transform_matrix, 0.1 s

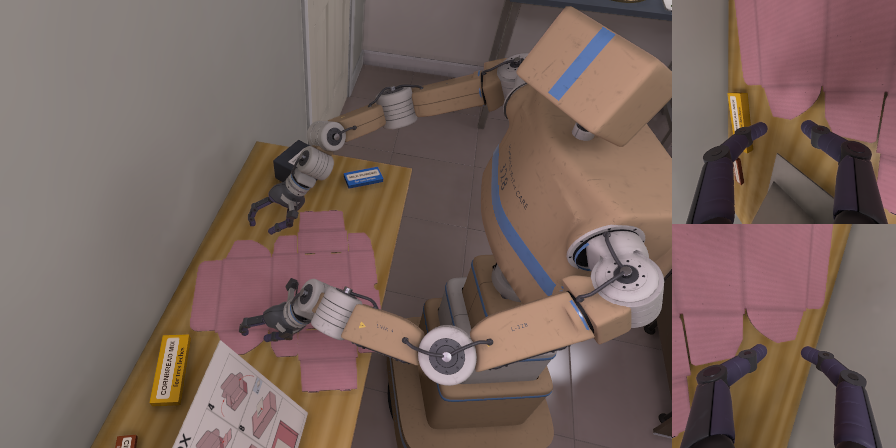R 646 -165 73, 60 14 -78, 79 0 61, 39, tips 0 -28 146, 0 28 146. L 645 147 73, 60 -13 -79, -80 -1 -61, 39, tips 0 28 146, 0 -27 147. Base. Camera 505 668 1067, -4 -64 -77, -100 5 1
right matrix: -0.086 0.792 0.604 0.646 0.990 -0.002 0.143 -0.165 0.114 0.610 -0.784 0.073; gripper: 0.039; thumb: 0.000 -0.028 0.146; index: 0.000 0.028 0.146
left matrix: -0.074 -0.795 0.602 0.645 -0.991 -0.009 -0.133 0.147 0.111 -0.607 -0.787 0.073; gripper: 0.039; thumb: 0.000 0.028 0.146; index: 0.000 -0.027 0.147
base: 0.000 0.000 0.000

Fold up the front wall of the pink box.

right matrix: -0.087 0.788 0.610 0.654 0.990 0.000 0.141 -0.164 0.111 0.616 -0.780 0.049
left matrix: -0.076 -0.791 0.607 0.653 -0.991 -0.008 -0.135 0.145 0.111 -0.612 -0.783 0.049; thumb: 0.000 0.029 0.147; index: 0.000 -0.028 0.147
